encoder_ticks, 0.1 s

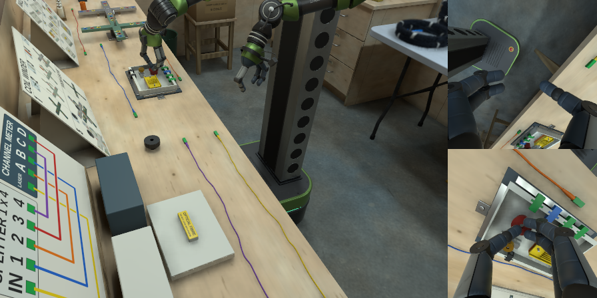R joints -23 0 80 -40 -73 -96, 463 -130 43, 0 0 -100, -62 78 0, 2, tips 0 -10 142, 12 10 144, -12 9 144. L joints -19 -45 120 -36 -50 -117, 220 225 92, 0 0 -100, 90 43 0, 52, tips 0 35 132, 12 -34 133, -12 -34 133. Torso joints 812. Base. Camera 710 1116 657, -32 -70 -64, -92 39 4
1787,2050,2961,1591,1220,961,2,0,-10,142,12,10,144,-12,9,144,1829,1537,3409,1635,1478,712,52,0,35,132,12,-34,133,-12,-34,133,812,0,0,2048

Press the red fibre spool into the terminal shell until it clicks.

1788,2055,2938,1587,1233,971,0,0,-9,142,12,9,144,-12,8,144,1830,1539,3411,1638,1475,707,52,0,35,132,12,-34,133,-12,-34,133,811,0,0,2048
